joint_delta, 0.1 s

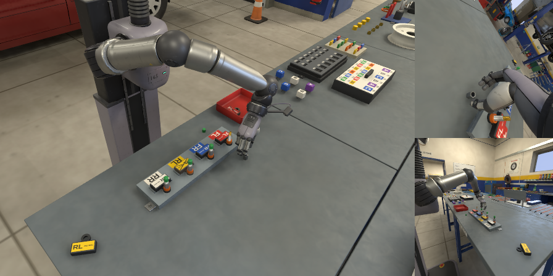R joints 117 -10 45 70 113 89 -39, 520 23 894, 0 0 -100, 18 -98 0, 32, tips 13 17 105, 20 62 105, 6 62 106, -9 34 55. Torso joints 715. Base. Camera 852 -548 1524, -49 55 -68, 72 69 4

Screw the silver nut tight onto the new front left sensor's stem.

R494499497501497494505499t500500500i500499501m500499500r500500500 B500500500
